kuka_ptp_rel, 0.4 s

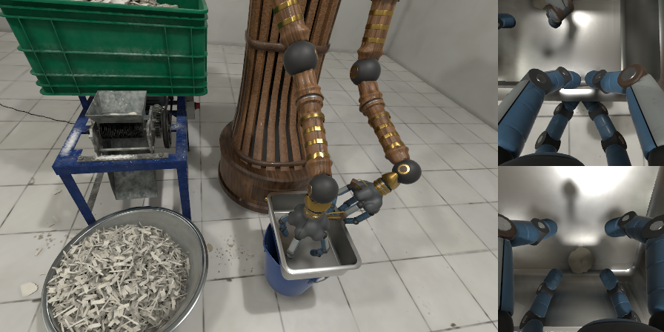R joints -49 33 72 47 146 64 -137, 631 -60 319, -1 2 -100, 69 -72 -2, 89, tips 0 -54 178, 54 0 179, 0 54 179, -54 0 179. L joints -6 7 11 65 36 -78 30, 551 100 349, -1 -59 -80, -71 -56 42, 16, tips 0 21 178, 16 2 178, -2 -15 178, -15 -3 177. Torso joints 209. Camera 1046 -386 1088, -71 18 -68, 15 98 10

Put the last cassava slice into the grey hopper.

R: PTP_REL {A1 1.82, A2 0.25, A3 -0.55, A4 -2.77, A5 -0.82, A6 -1.88, A7 0.41}
R: GRIP(88.7)
L: GRIP(1.3)
